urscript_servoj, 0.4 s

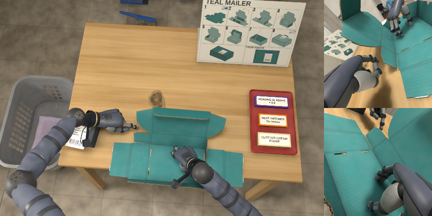R joints 19 22 -43 119 19 -80 20, 439 -38 758, 1 0 -100, 84 54 1, 55, tips 15 12 125, 24 82 125, 6 82 125, -10 40 66, -22 39 59. L joints 67 52 -87 76 135 -49 -80, 564 211 783, 5 -27 -96, -23 93 -27, 0, tips 33 -78 94, 29 -110 122, 6 -40 64, -10 -37 59, -22 -37 55. Torso joints 627. Base. Camera 95 11 2124, 39 3 -92, 5 -100 -1
servoj([0.3242, 0.3870, -0.7572, 2.0837, 0.3260, -1.3897, 0.3469]) # right
rq_move(108) # right
set_thumb([0.015, 0.012, 0.125]) # right
set_index([0.024, 0.082, 0.125]) # right
set_middle([0.006, 0.082, 0.125]) # right
set_ring([-0.010, 0.040, 0.066]) # right
set_little([-0.022, 0.039, 0.059]) # right
servoj([1.1612, 0.9052, -1.5103, 1.3262, 2.3614, -0.8549, -1.4033]) # left
rq_move(255) # left
set_thumb([0.033, -0.078, 0.094]) # left
set_index([0.029, -0.110, 0.122]) # left
set_middle([0.006, -0.040, 0.064]) # left
set_ring([-0.010, -0.037, 0.059]) # left
set_little([-0.022, -0.037, 0.055]) # left
set_torso([0.627])
set_base([0.000, 0.000, 0.0000])

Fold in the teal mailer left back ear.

servoj([0.2962, 0.3995, -0.7615, 2.0741, 0.3058, -1.3390, 0.3455]) # right
rq_move(113) # right
set_thumb([0.018, 0.014, 0.125]) # right
set_index([0.024, 0.081, 0.125]) # right
set_ring([-0.010, 0.041, 0.066]) # right
set_little([-0.021, 0.039, 0.059]) # right
servoj([1.1305, 0.9215, -1.5416, 1.3749, 2.3561, -0.7961, -1.4413]) # left
set_thumb([0.033, -0.079, 0.095]) # left
set_index([0.029, -0.110, 0.121]) # left
set_middle([0.005, -0.040, 0.064]) # left
set_little([-0.022, -0.038, 0.055]) # left
set_torso([0.625])
